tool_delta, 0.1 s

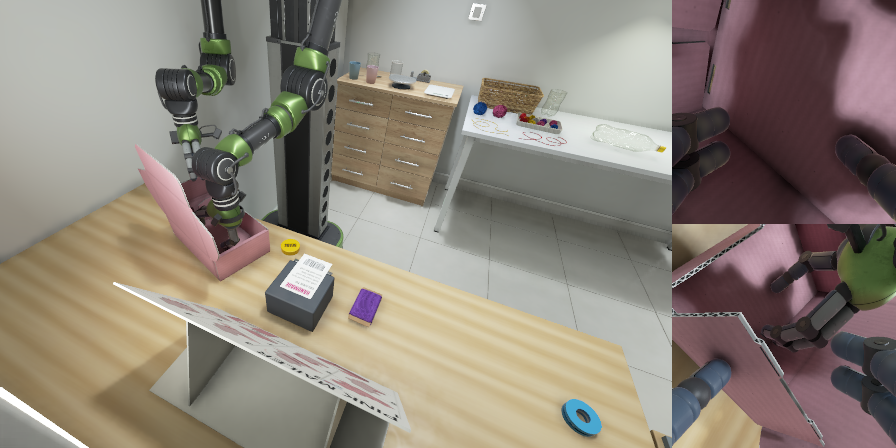R -341 461 716, 28 72 -64, 29 -69 -66, 61, tips 0 -42 146, 12 37 147, -12 36 146. L -297 579 620, -49 85 20, 78 53 -33, 65, tips 0 41 145, 12 -41 147, -12 -41 147. Base. Camera 619, 5 64 77, 100 -7 0

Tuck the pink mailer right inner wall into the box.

R492456454496501499490t500508499i500496499m500496500 L504506512504500500527t500526499i500500500m500500500 B500500500
